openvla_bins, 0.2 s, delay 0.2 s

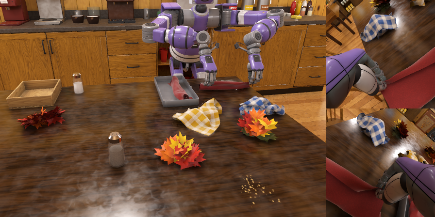R 237 -133 1302, -2 85 53, 23 52 -82, 0, tips 16 44 122, 20 57 124, 4 59 125, -12 55 122. L 463 -144 1339, -1 84 54, -13 -53 84, 0, tips 16 -42 123, 21 -56 125, 4 -54 124, -13 -50 122. Base. Camera 1258, 0 -90 -44

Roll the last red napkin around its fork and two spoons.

129 131 128 136 128 129 0 128 128 128 128 128 128 128 128 128 128 128 128 129 131 127 138 128 127 0 128 128 128 128 128 128 128 128 128 128 128 128 128 128 128
